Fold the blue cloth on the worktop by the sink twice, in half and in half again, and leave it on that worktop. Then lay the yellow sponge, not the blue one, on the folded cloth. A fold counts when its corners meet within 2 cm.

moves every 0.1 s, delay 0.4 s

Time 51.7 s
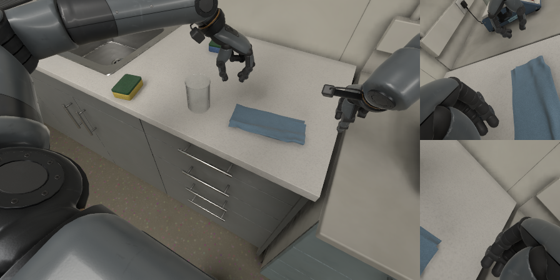C552 R584596338506600499541499591024t517526623i525567624m506567624r487540567e613516242 L517588376498600500401498489028t517476623i526431625m506431624r487460566e419539326

R506487463500500502500
R505490470500500502500e502496465
R503494482e500497480
hold
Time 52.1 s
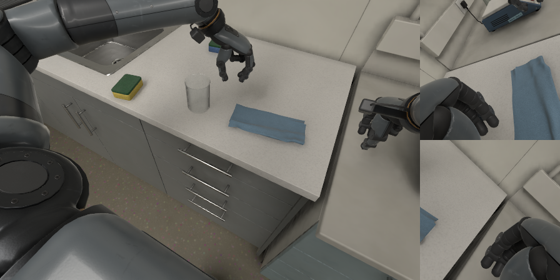C552 R587589319503600500542499591024t517526623i525567624m506567624r487540567e618513222 L517588376498600500401498489028t517476623i526431625m506431624r487460566e419539326

hold
hold
R496504511499501500500t500502500i500499500m500499500
R491507523t500505500i500496500m500495500
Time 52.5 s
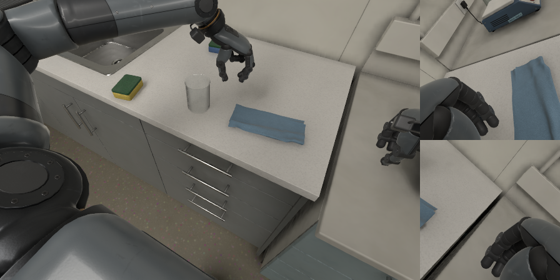C552 R588586310501600500542499591024t517526623i525567624m506567624r487540567e619513212 L517588376498600501401498489028t517476623i526431625m506431624r487460566e419540327

R488511535498500499500
R486514542498500498500t500504500i500496500m500495500
R484515544498500498500t500504500i500496500m500496500
R484514544i500496500m500497500
